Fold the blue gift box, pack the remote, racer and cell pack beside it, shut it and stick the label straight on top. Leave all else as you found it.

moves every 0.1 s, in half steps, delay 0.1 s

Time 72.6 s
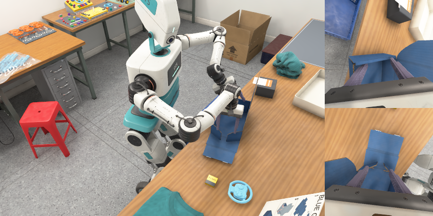C542 R571746471501600501406501534078e518683417 L599750528556580480579441484085e578679612

L501564518
hold
L501562518
hold
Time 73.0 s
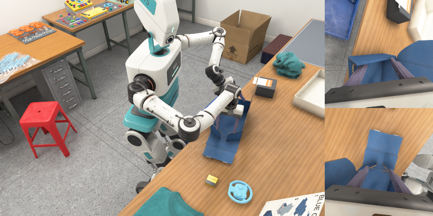C542 R570746471500600501406500534078e518683417 L599751528559578479577438485088e578680612

hold
R502502506498500501500
R500482521501500498500
R512478544512504492500
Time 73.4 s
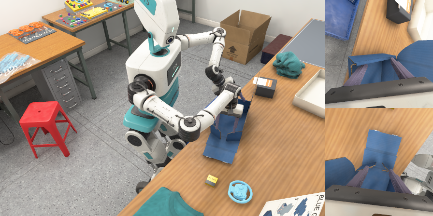C542 R569745472499600501406499534078e518683417 L599751528560578480577437486088e578680612

R522484564524510489500
R527500574532512487500
R528514571534510486500
R528538563534504486500
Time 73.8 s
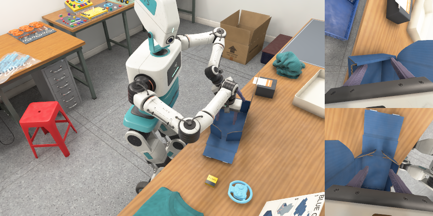C542 R573742486509598520409501540078e518685417 L599751528560577480576437486089e579681612

R527562553534500486500
R524580541528500488500
R521586530519500493500
R513570517509500495500
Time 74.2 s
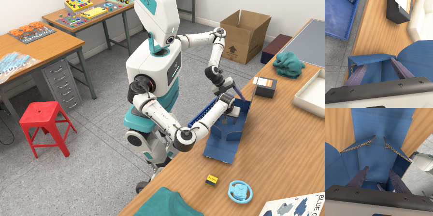C542 R577755496518590540409500541078e513697416 L599751528560577480576437486089e579681612

R508550508
R507538502
R504532501
R504528499
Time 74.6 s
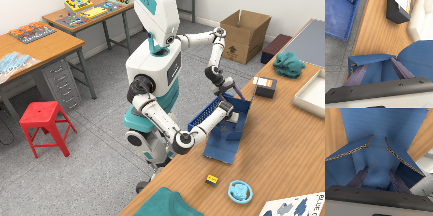C542 R578764498520588543409500541078e511704417 L599751528560577480576437486089e579681612

hold
hold
L505542511509504510500
R504530499 L509524504509506510500
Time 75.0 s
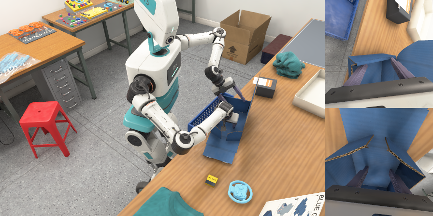C542 R578764498520588543409500541078e511704417 L599751528560577480576437486089e579681612

R504532499 L512508497509510510500
L515494494507510509497
R502532499498500501500 L514492498
L512492505501502502500
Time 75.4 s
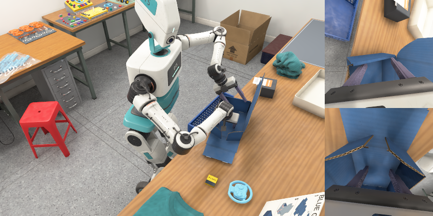C542 R578764498520588543409500541078e511704417 L600750527556580480578440480089e579679612

L509496510
R502534499 L510500514
L511500516e497490511
L511500516
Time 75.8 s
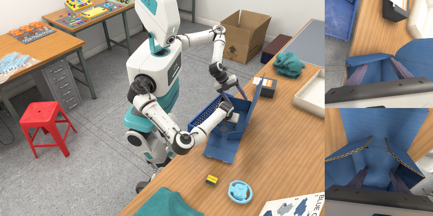C542 R579764498520587544409500541078e511704417 L601748528555580478578441480087e578677614

hold
L508506512504500499503
hold
hold
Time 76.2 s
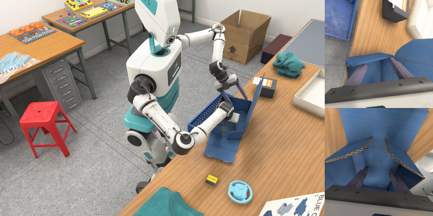C542 R579764499520587545409500541078e511704417 L601748528555580477578441480087e577676616

hold
hold
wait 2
R496534493 L509506516
R495534489 L510504520
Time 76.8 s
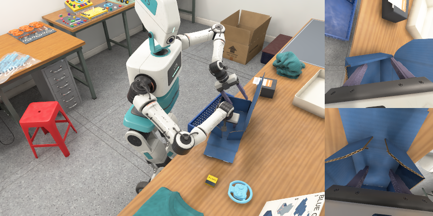C542 R579764499520587545409500541078e511704417 L602747528555580477578441480089e577676616

R492536486 L513502523506498498500
R491536482 L513502525
hold
hold
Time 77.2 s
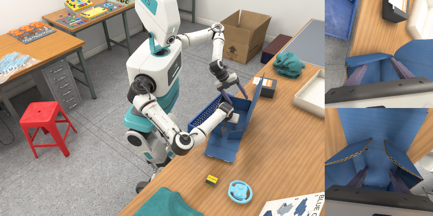C542 R579763499521586546409500541077e510705416 L602747529555580476578441481090e576676618

R491536484491500505500
hold
R491536482 L513504517510500497500
R490540480 L511506509515504494500
R490544478 L511506501523510492500
